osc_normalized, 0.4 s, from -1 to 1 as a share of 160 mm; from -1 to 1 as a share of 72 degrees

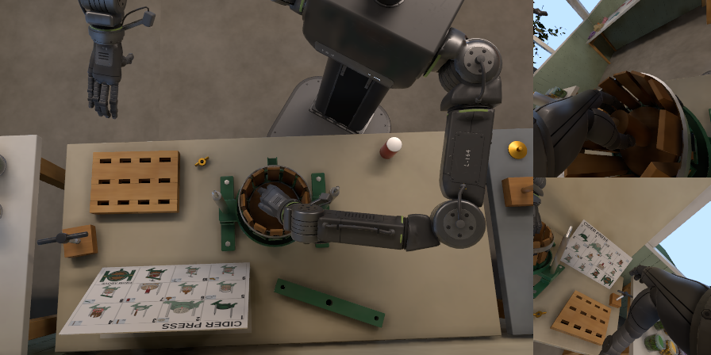R 433 -399 1140, 10 4 -99, 94 34 10, 81, tips 13 -31 89, 18 110 90, 3 111 91, -10 111 88, -26 106 69. L 450 -6 912, 0 2 -100, 22 97 2, 36, tips 11 -19 106, 22 -66 106, 2 -69 105, -9 -34 55, -18 -33 50. Base. Camera 619 60 2048, -18 -10 -98, -50 87 0

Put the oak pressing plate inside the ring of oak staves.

[0.000, 0.000, 0.000, 0.000, 0.000, 0.000, -1.00, 0.000, 0.000, 0.000, 0.000, 0.000, 0.000, 0.000, 0.000, 0.000, 0.000, 0.000, 0.000, 0.000, 0.000, 0.000, 0.003, -0.001, -0.009, 0.000, 0.000, 0.000, 0.48, 0.000, 0.000, 0.000, 0.000, 0.000, 0.000, 0.000, 0.000, 0.000, 0.000, 0.000, 0.000, 0.000, 0.000, 0.000, 0.000, 0.000, 0.000]
